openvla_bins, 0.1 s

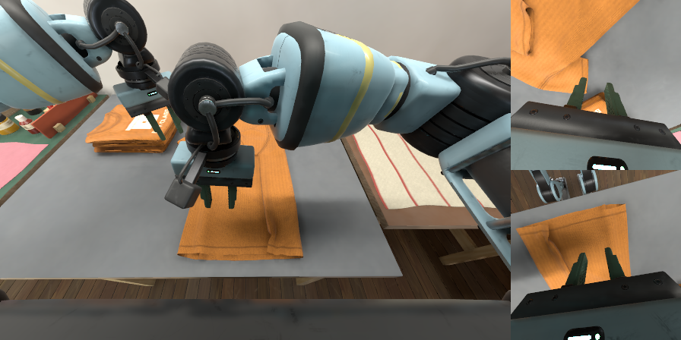R -68 59 326, -9 70 71, -100 -6 -8, 33. L -213 -97 425, 1 62 78, -80 47 -37, 34. Base. Head 0 52. Camera 393, 0 -62 -79

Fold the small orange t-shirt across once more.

117 138 129 129 131 126 77 126 124 138 128 125 124 79 128 128 128 128 128
